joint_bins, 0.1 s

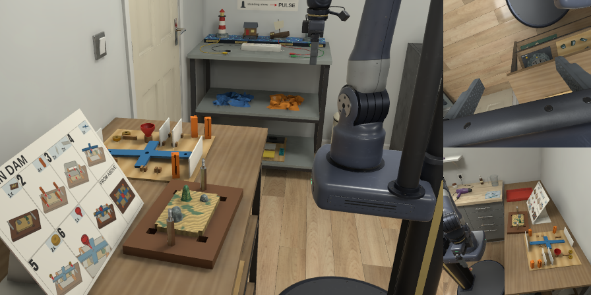R joints 60 0 98 0 82 -60, 210 -260 1144, 0 0 -100, 0 100 0, 110. Torso joints 528. Base. Camera 178 1233 1492, 20 -89 -42, -97 -22 1

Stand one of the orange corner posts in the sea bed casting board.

128 128 128 128 128 128 255 128 132 122 128
